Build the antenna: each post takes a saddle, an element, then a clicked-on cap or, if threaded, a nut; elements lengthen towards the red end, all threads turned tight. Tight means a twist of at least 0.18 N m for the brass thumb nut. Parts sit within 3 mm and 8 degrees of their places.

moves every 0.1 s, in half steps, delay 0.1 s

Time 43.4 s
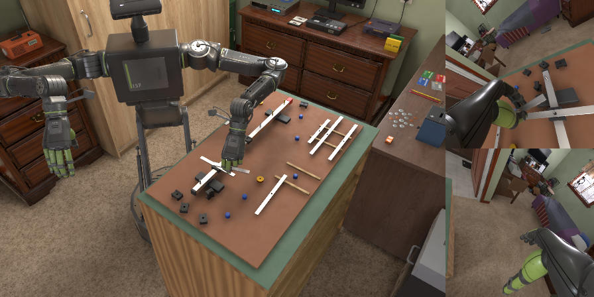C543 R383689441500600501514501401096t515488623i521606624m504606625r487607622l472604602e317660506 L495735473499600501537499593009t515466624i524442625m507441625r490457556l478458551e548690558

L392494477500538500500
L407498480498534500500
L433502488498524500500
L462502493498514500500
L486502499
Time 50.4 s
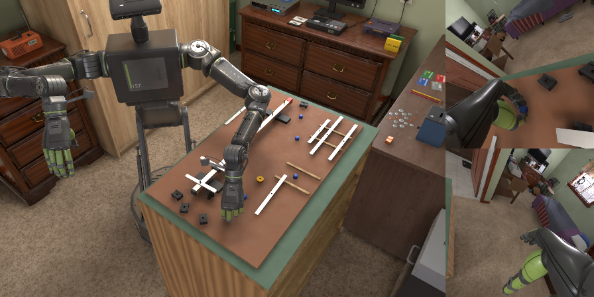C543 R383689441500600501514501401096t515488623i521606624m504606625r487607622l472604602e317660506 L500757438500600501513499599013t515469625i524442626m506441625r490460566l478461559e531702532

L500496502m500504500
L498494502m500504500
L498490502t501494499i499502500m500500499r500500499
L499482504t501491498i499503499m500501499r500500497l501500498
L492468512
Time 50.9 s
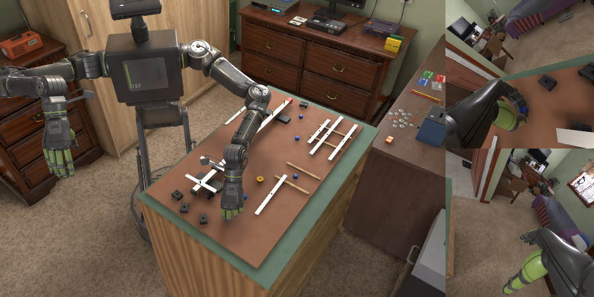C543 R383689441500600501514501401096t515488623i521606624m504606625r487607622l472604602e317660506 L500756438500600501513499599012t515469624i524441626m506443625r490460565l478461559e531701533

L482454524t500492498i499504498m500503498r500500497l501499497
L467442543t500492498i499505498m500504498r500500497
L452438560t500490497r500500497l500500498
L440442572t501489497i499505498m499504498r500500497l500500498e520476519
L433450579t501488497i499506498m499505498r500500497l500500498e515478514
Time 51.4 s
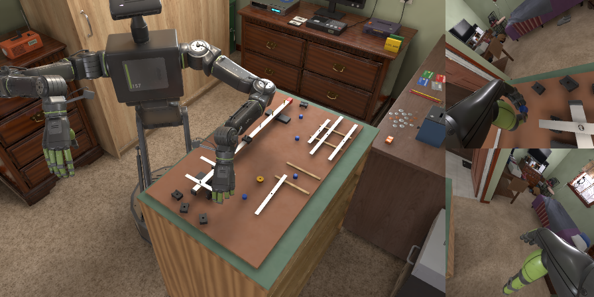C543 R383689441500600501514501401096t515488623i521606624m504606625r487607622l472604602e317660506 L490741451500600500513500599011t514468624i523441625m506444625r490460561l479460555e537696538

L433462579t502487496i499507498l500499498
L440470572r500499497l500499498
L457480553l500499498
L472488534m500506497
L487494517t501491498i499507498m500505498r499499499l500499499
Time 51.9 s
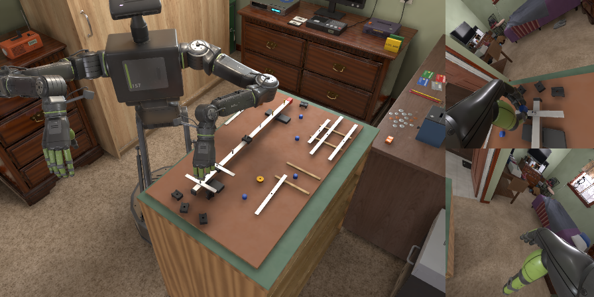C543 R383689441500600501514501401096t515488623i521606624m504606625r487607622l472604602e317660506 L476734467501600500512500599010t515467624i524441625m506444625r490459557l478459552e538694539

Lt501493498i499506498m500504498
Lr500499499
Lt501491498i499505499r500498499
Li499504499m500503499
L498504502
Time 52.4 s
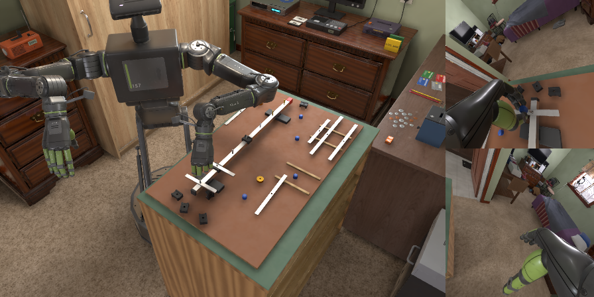C543 R383689441500600501514501401096t515488623i521606624m504606625r487607622l472604602e317660506 L476734467500600501513499599011t515468624i524442625m506444624r490457556l478458551e538694539

L498510500
L500520500
L500526500
L500528502
L500524502
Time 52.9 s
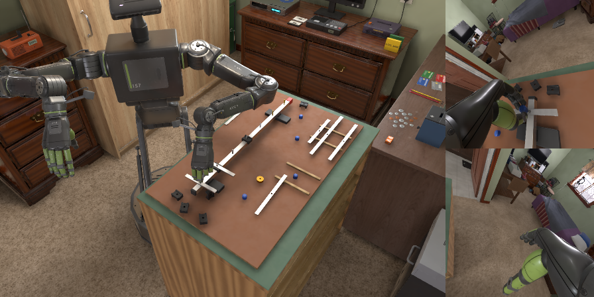C543 R383689441500600501514501401096t515488623i521606624m504606625r487607622l472604602e317660506 L475740467500600501513499599011t515468624i524441626m506444625r490457556l478458551e538697540

L500516502
L500508502
L500504502
Lt501491497i499506498
Lt501490497m500505498
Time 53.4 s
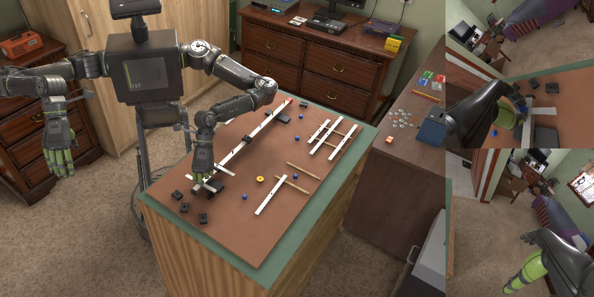C543 R383689441500600501514501401096t515488623i521606624m504606625r487607622l472604602e317660506 L476743467500600501513499599010t514468624i524442625m506444625r490457556l478458551e538698540

Lt501488496i499507497m500505497
Lt501490497i499505498m500504498
L498500502500502500500t500497499i500501499m500501499
Lt500501500i500498500m500499500
L499498504t500503500i500496500m500496500
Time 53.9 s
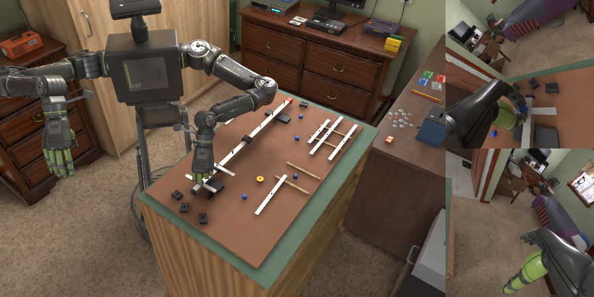C543 R383689441500600501514501401096t515488623i521606624m504606625r487607622l472604602e317660506 L475743467500600501513499599012t514469624i524441625m507443625r490457556l478458551e538698540

L501494504t500504500i500495500m500495500
L500488502
L500480502t501501500i500497500m500495500r500501502l500501501
L498478502r500502504l501502503
L496478503m500497501r500504505l501502506
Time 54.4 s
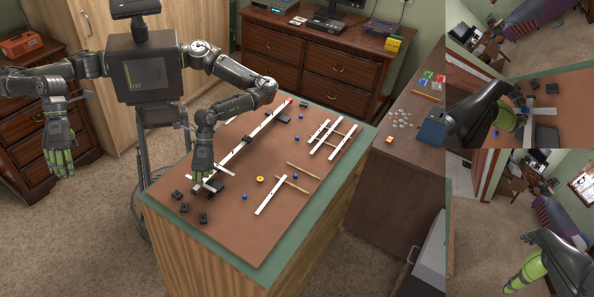C543 R383689441500600501514501401096t515488623i521606624m504606625r487607622l472604602e317660506 L475740467500600501513499599022t515472624i524435625m507436624r490458558l478459552e538697540

L496486503r500501506l500500504
Lr500500504l500500502
L500498502r500499503l500500502
Lr500500502
Lt500496501i500503501m500506500r500501503l501501503
L499500496
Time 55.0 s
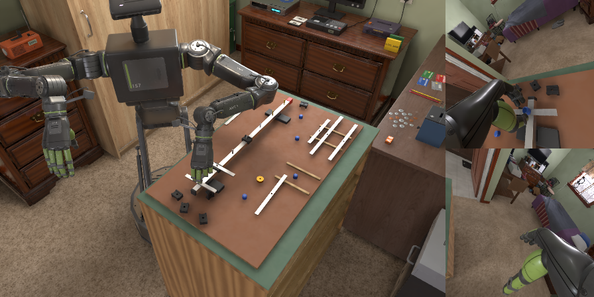C543 R383689441500600501514501401096t515488623i521606624m504606625r487607622l472604602e317660506 L475738467500600501514499599022t515472624i524435625m507435626r490459565l478460558e538696539

L498500490t500495500i500504500m500506500r500500501
L499500492t500494500i500506500m500506500
L500500498t500494500i500506500m500506500
L500500502t500495500i500506500m500506500
L501500504t500494500i500507500m500505500
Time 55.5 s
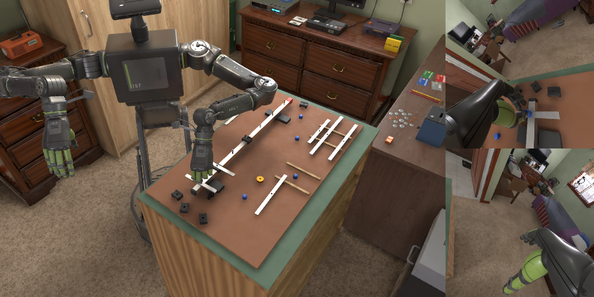C543 R383689441500600501514501401096t515488623i521606624m504606625r487607622l472604602e317660506 L475739465500600501514499599005t515464625i524443626m507445626r490460566l479461560e537697538

L501502504t500497499m500502499
L500504502t501492497i499503498m499503498r500500499l500500499
L500506500r500500498l500500498
L500506500r500500498
Lr500500498e500496498
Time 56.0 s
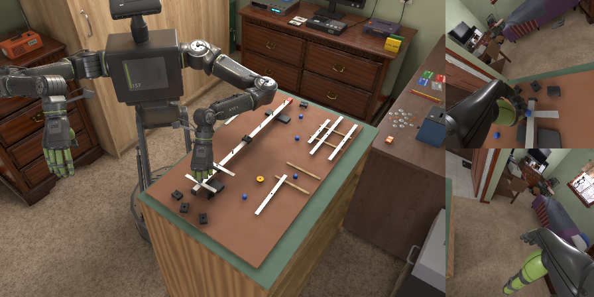C543 R383689441500600501514501401096t515488623i521606624m504606625r487607622l472604602e317660506 L475739466500600501514499599000t515461624i523449624m506450624r490460565l479461558e537697539

hold
Ll500500499
hold
L500508500
L500514500
L500524500
L500532500
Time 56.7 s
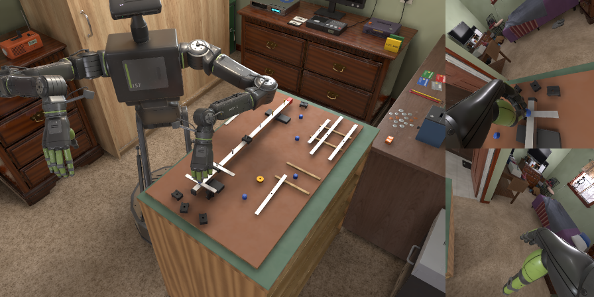C543 R383689441500600501514501401096t515488623i521606624m504606625r487607622l472604602e317660506 L475739466500600500514500599000t514461624i523448624m506450624r490460563l478461557e537696538

L502536500
L504538497
hold
hold
L504522497
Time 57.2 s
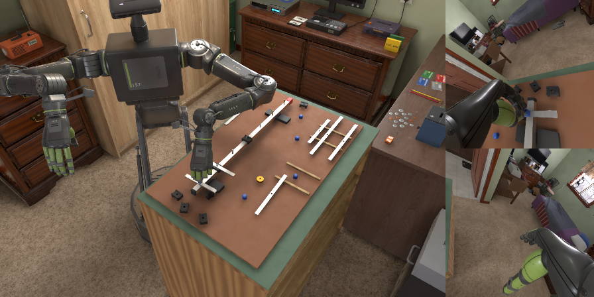C543 R382688442500600501514501401096t515488623i521606624m504606625r487607622l472604602e318660506 L475740466500600500514500599000t513461624i523448624m506450624r490460563l478461557e537697538

L504508497
L501504496
hold
hold
L500506502
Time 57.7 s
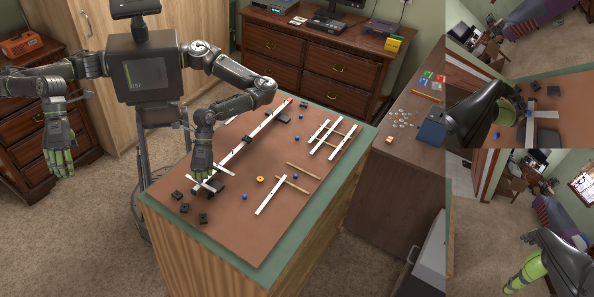C543 R383689441500600501514501401096t515488623i521606624m504606625r487607622l472604602e317660506 L475739466500600501514499599000t515462624i523448624m506450624r490460563l478461557e537696538

hold
L500514500
L500522498
L502538500
L502552500
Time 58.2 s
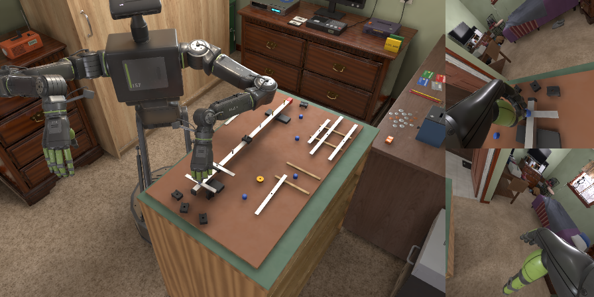C543 R382688441500600501514501401096t515488623i521606624m504606625r487607622l472604602e317660506 L475739466500600500514500599000t514462624i523448624m506450624r490460563l478461557e537697538

L504552497
hold
hold
L504526497
L504504499
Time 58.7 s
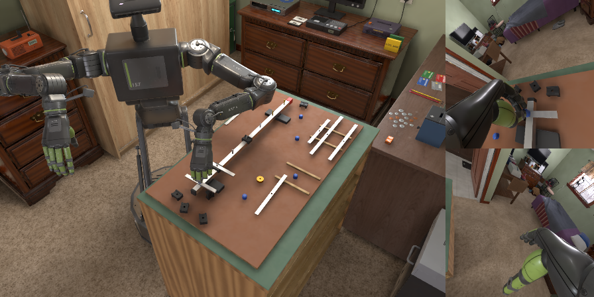C543 R382688442500600501514501401096t515488623i521606624m504606625r487607622l472604602e318660506 L475740466500600500514500599000t513463624i523448624m506450624r490460563l478461557e537697538

L502492500
L502484500
L500490502
L499502506t501494498i500501500m500501499
L499508504t501494498i499502500m500502499r500499499
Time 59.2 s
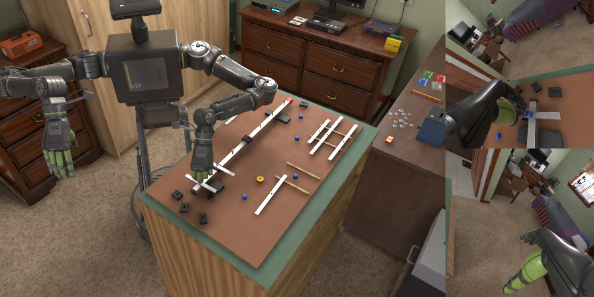C543 R383689440500600501514501401096t515488623i521606624m504606625r487607622l472604602e317660506 L475739465500600501514499599000t515458623i523448624m506449624r490460563l478461557e537696538

L500508502t501493498i499503499m500503499l501499499e500498500
L500506500t501492497
Lt501491497i499504498m500504498r500500499
Lt501489496i499504498m500505497
Li499505498l500500499
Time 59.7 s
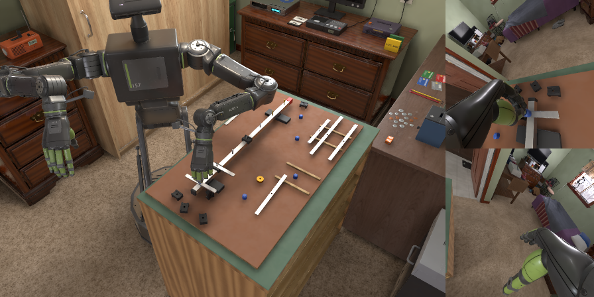C543 R383689441500600501514501401096t515488623i521606624m504606625r487607622l472604602e317660506 L475739466500600501514499599000t515457623i523449624m507450624r490459562l479460556e537696539

L500504502t501488496
L500500502t501494497i500500499m500500499l500500501
L500492502t500506500i501492501m500490501r500500502
L500478500t500515501i502486501m501484501l500500503
L498468502t499515501i501488501l500500502
L499472504t499510501m499492501r500500502l500500502
L499480504i499497500
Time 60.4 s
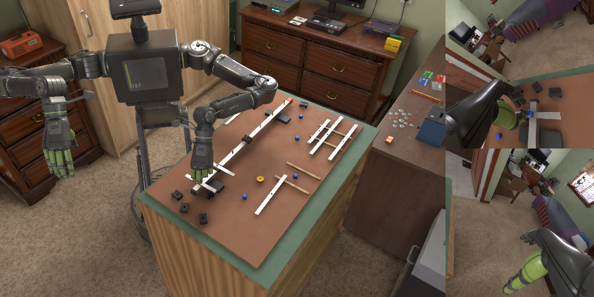C543 R383689441500600501514501401096t515488623i521606624m504606625r487607622l472604602e317660506 L475735465500600501514499599020t515470624i525435625m508435625r490459564l479460558e537694538

Lr500500502l500501501
hold
hold
hold
B500500503
B500500514
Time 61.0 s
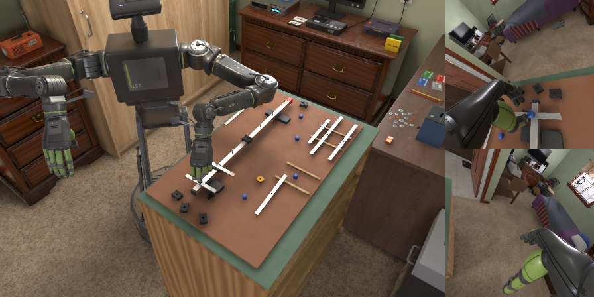C543 R383689441500600501514501401096t515488623i521606624m504606625r487607622l472604602e317660506 L475734466500600501513499599024t515472624i524434625m506433625r490459566l478461559e537694538

B500500528
L502498502 B500501542
B501501554
B501501563
B501501568
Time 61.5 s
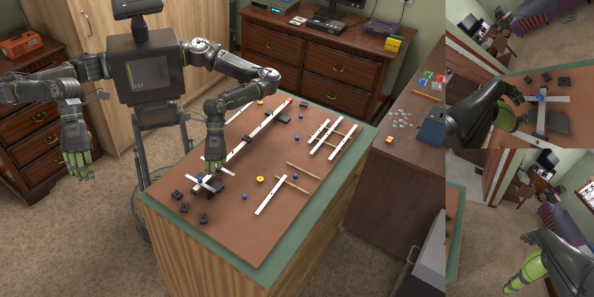C543 R401689437500600501526501403096t515488623i521606624m504606625r487607622l472604602e328660494 L489734473500600501501499600024t515472624i524433625m506433625r490459566l478461559e542694553

B500501571
B500500571
B501500567
B501501559
B500501549
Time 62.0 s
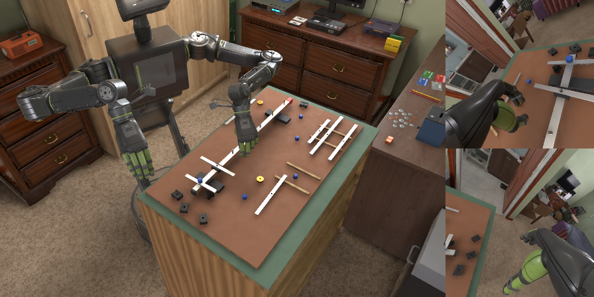C543 R441689438500600501551501414096t515488623i521606624m504606625r487607622l472604602e355660473 L517734496500600501475499597024t515472624i524433625m506433625r490459566l478461559e547694587

B500500538
B500500524
hold
hold
hold
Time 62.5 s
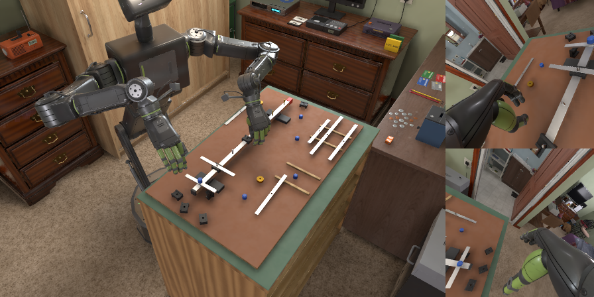C543 R459689442499600501561501421096t515488623i521606624m504606625r487607622l472604602e369660467 L527734509500600501463499593024t515472624i524433625m506433625r490459566l478461559e545694603

hold
hold
hold
L489500498500508500500t500495500i500504500m500505500
L477500494500518500500
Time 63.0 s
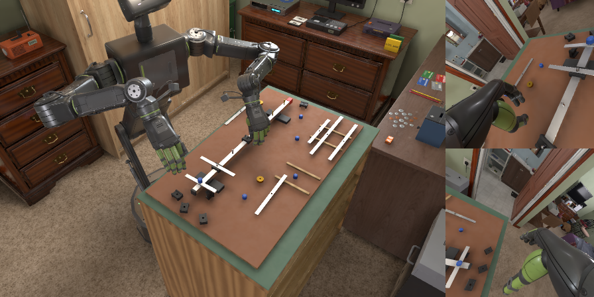C543 R458689442500600501561501421096t515488623i521606624m504606625r487607622l472604602e369660467 L526734509500600501465499594022t515471624i524434625m506434625r490459566l478461559e545694602

L459504485500530500500t500495500i500504500m500505500
L441508478500544500500t500496500i500504500m500505500
L426510473500556500500t500496500i500504500m500505500
L417510470498562500500t500496500i500504500m500505500
L422510472498560500500t500496500i500505500m500505500
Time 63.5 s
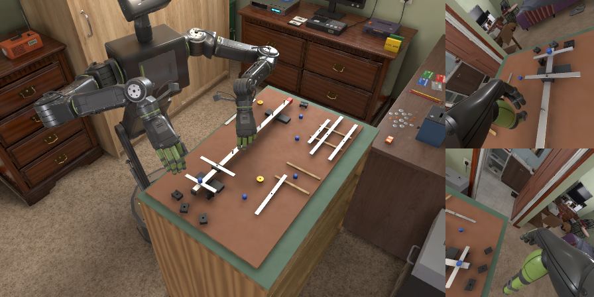C543 R458689442500600501561501421096t515488623i521606624m504606625r487607622l472604602e369660467 L509736502500600501509499600007t515464624i524441625m506443625r490459566l478461559e544696594

L435508477500550500500t500496500i500505500m500505500
L452504484500536500500t500496500i500505500m500505500
L470500491498522500500t500496500i500505500
L487500498t500499500i500501500
Lt501489496i499506498m500506497r500500499l501500499
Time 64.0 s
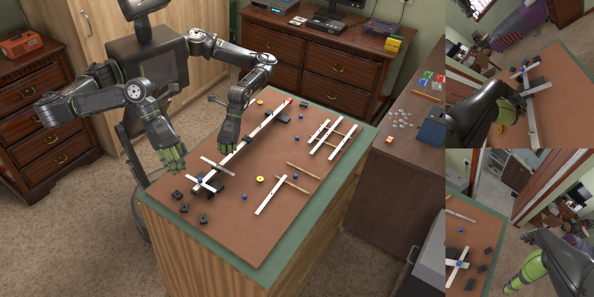C543 R458689442500600501561501421096t515488623i521606624m504606625r487607622l472604602e369660467 L498738497500600500538500592000t515459625i524448626m506449626r490459566l478461559e541698586

L500498502500500500500t503475489i497512495m499513493r500500497l501500497
Lt504471485i496514493m499514491
Lt502481491i497509496m499509494r500500497l501499497
Rr500499500 Lt501490496i499505498m500504497r500500497l501499497
Ri501500500m501500500r500480501l501492504 Lt500501500i501501500m501500500
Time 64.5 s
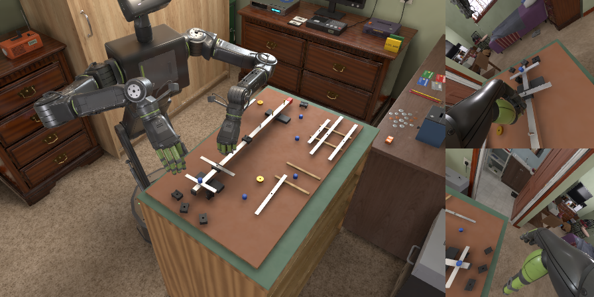C543 R458689442500600501561501421096t515488623i521606624m504606625r487606622l472604602e369660467 L498738497500600500538500592000t515455623i523448625m505451624r491459562l480460555e541698586

Ri502500500m502500500r501448487l503463506 Lt500501500i501500500m500500501r499500497l500500498
Ri502500500r502438457l507439486 Ll499500498
Rr502460447l506448460 Lr499499499l499499499
Rr502487462l504475456 Lm500501499r500499500l500499501
Rr501499488l501496474 Lr500499501l501500501
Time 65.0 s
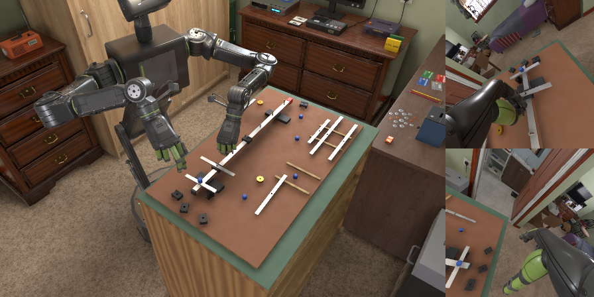C543 R458689442500600501561501421096t515488623i523606624m506606625r490540571l479538571e369660467 L498738497500600500538500592000t515457623i524448625m505450625r490459559l478459553e541698586

Rr500500498 Li499502499
Rr500500498 Ll500500501
R501498504502500498500l500500498 Ll500500501
R503500508505500495500r500500498
R508502513509500492500r500500498l500500498
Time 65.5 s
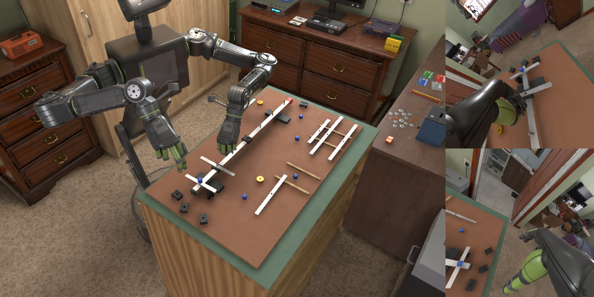C543 R459689442501600503561501421096t515488623i523606624m506606625r490540567l479539562e369661467 L498738497500600500538500592000t515457623i524448625m506450625r490458560l478459555e541698586

R514502520514502487500
R519502525521502482500l500500499
R524500530526504477500e492508499
R527498534531506472500e490510500 Le502492502
R530492539537506469500e489516498
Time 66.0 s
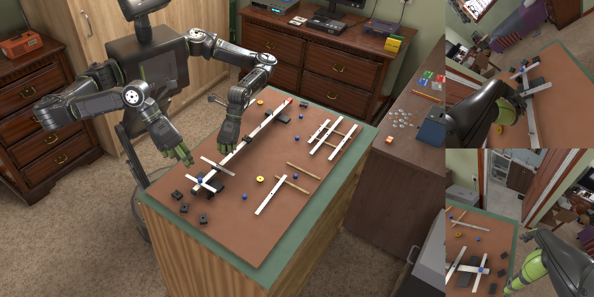C543 R464690449517596520559506420096t515488623i523606624m506606625r490540566l479539560e368663466 L498738497500600500538500592000t515457623i524448625m506450625r490458560l478460555e541698586

R530484543545508465500e487520498
R532474543550510462500e486522499
R532464543558514459500e484526499
R527452538565516456500e484528499
R521440529571518454500e478524502
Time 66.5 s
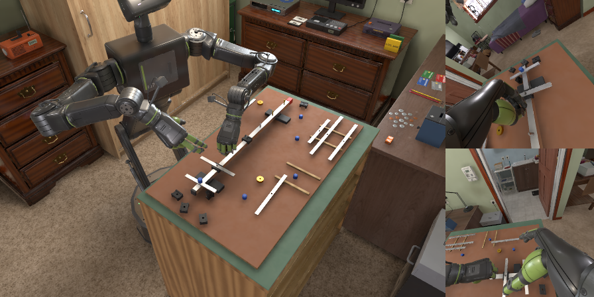C543 R475680462555559560556528422096t515488623i523606624m506606625r490540566l479539560e363669466 L498738497500600500538500592000t515457623i524448625m506450625r490458560l478460555e542697586

R515428516577522455500
R508418501585524454500
R501412482593526452500e476528504
R493414463603526453500
R497428448610524456500
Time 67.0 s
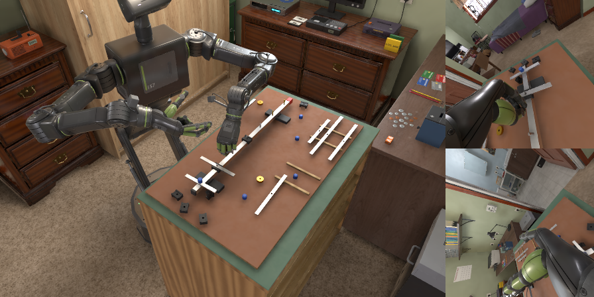C543 R478657460578483560557558443096t515488623i523606624m506606625r490540566l479539560e358675467 L498738497500600500538500592000t515457623i524448625m506450625r490458560l478460555e542697586

R511460449607520462500e511542496 Le500500500
R532492466599512472500e533550492
R548516487589502478500e549554489 Le500500502
R557530500587496478500e557560492
R558540508593492477500
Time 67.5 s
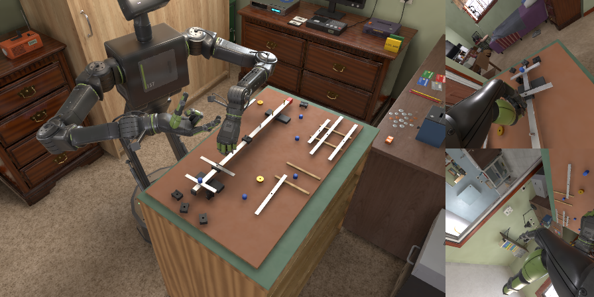C543 R487653448568426497574567506096t515488623i523606624m506606625r490540566l479539560e365690465 L498739497500600501538499592000t515457623i524448625m506450625r490458560l478460555e542697586

R550528507603490475500
R545534500618486478500
R540534495619488482500
R533540494608492490500e530484495
R528550495599496498500e523472494
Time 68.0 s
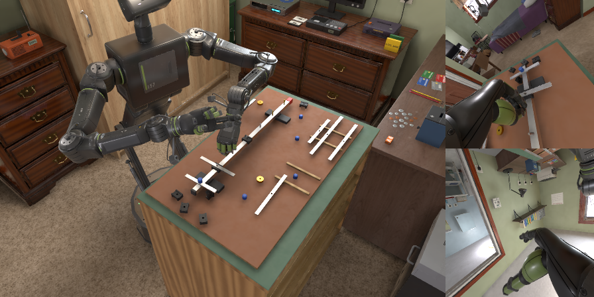C543 R499664444559455432579514560096t515488623i523606624m506606625r490540566l479539560e377695465 L498738497500600500538500592000t515457623i524448625m506450625r490458560l478460555e542697586

R522560496594500503500e517472495 Lt500498500
R516568501589504506500 Lm500502500
R507570503581506510500
R497572505576508513500 Lm500502499
R489570504568512516500e504470497
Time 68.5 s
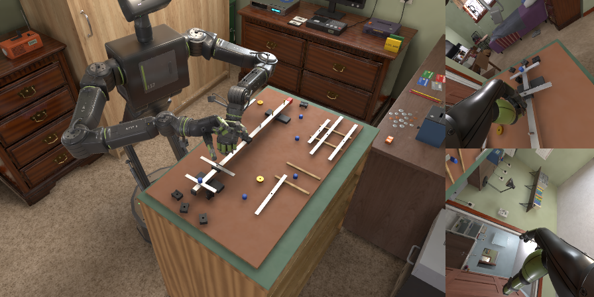C543 R502686443555524420583472548096t515488623i523606624m506606625r490540566l479539560e381689464 L498738497500600500538500592000t515457624i524448625m506450626r490458560l478460555e542697586

R481568508560512519500
R474564511557512520500
R472560513552512519500e494478499
R471554518550512519500e496474499
R467550522548512520500e496478499
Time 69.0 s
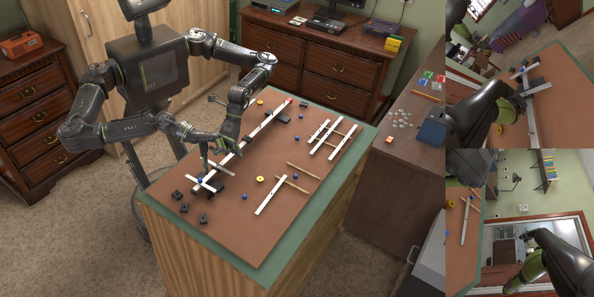C543 R495706447537571439593469521096t515488623i523606624m506606625r490540566l479539560e379682463 L498738497500600500538500592000t515457624i524448625m506450625r490458560l478460555e542697586

R466546527546512520500e496482501 Le500500498
R467538528542512519500e496482501 Lm500501499
R467534530540512517500e496484501 Le499496496
R469528530535510516500e496486501
R471526530533510516500e496488501
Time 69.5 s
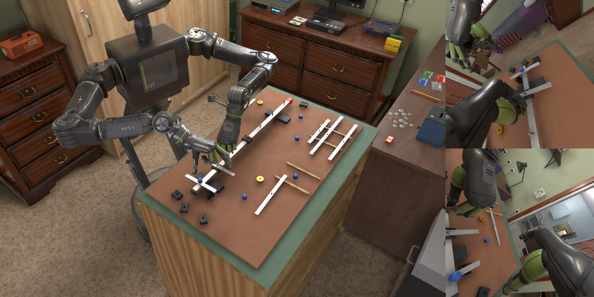C543 R485718455517594470598482500096t515488623i523606624m506606625r490540566l479539560e377678463 L498738497500600500538500592000t515457624i524448625m506450625r490458560l478460555e542696586

R473516529531508515500e496488501
R474516527527508513500e496490501
R478510524523506512500e498492500
R480508522520506511500e498494500
R483506519516504509500e498494500
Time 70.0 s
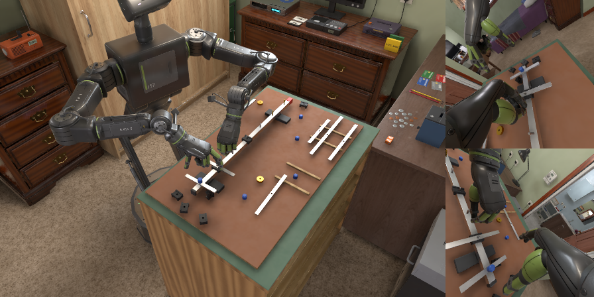C543 R478722462505599491599494490096t515488623i523606624m506606625r490540566l479539560e376675464 L498738497500600500538500592000t515457624i524448625m506450625r490458560l478460555e542696586

R487504517512502508500e498494500
R492500512509502504500e500498500
R495500507e500500500
R497498505502502502500e500498500
hold
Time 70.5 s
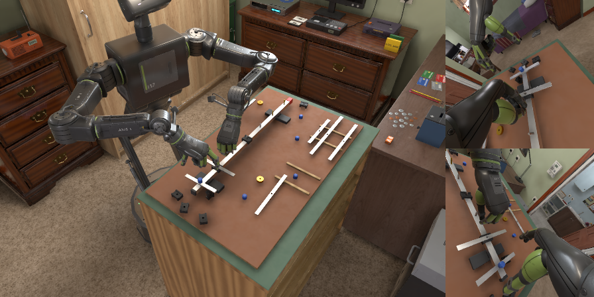C543 R475723466500600500599500487096t515488623i523606624m506606625r490540566l479539560e375674464 L498738497500600500538500592000t515457624i524448625m506450625r490458560l478460555e542696586

hold
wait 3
R499498504
hold
hold
R498510502t500502501i500497501m500498500
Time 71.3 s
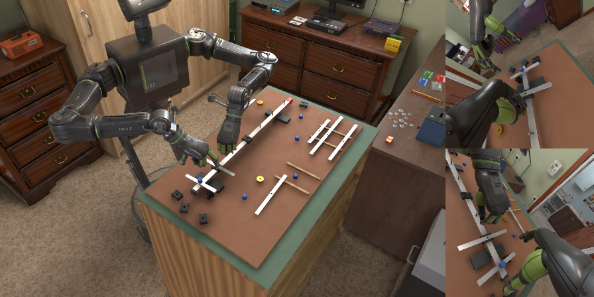C543 R475723466500600500599500487096t515488623i523606624m506606625r490540566l479539560e376674464 L498738497500600500538500592000t515457624i524448625m506450625r490458560l478460555e542696586

R496524503t500512501i500485501m500488500
R496538503t500511501
R496544501t500513501i501489500m500488500
R496540503502500500500t500512500i501490500m500488500
R498530502t500512500i500489500m500488500
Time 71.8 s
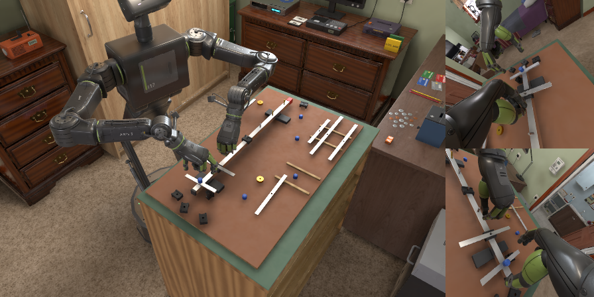C543 R475731466500600500599500487077t515500624i523590625m506594625r490540566l479539560e375677463 L498738497500600500538500592000t515457624i524448625m506450625r490458560l478460555e542696586

R498514502t500511500i500489500m500488500
Rt500511500i500488500m500488500
R498498502t500510500i500495500m500488500
Rt500509500i500494500m500495500
Rt500503500m500496500
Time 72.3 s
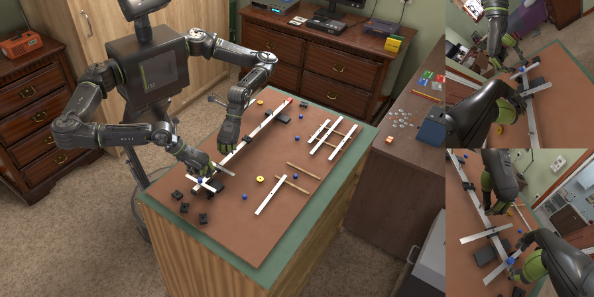C543 R474735466500600501599500487039t515519625i524574626m506573625r490540566l479539560e375680463 L498738497500600500538500592000t515457624i524448625m506450625r490458560l478460555e542696586

Ri500498500
R498506502t501511497i499493498m500492498r500500499l500501498 L498506502
R498520500t500505500i500495500m501496500r500501500l500500499 L498520502
R498528500t500503500i500497500 L500528502
R498530500t500511497i499495499m500495498r500500499l501500499 L500528502
